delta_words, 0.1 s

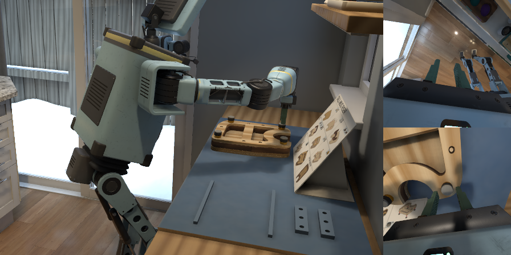R 442 526 1688, 0 100 0, 16 0 99, 42. L -37 482 2046, 0 100 1, 14 1 -99, 35. Base. Camera 638, 2 33 94, 100 -5 0

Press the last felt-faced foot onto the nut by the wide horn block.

R right 0 tipaway 0 open 2 L down 1 tipaway 0 B500500500
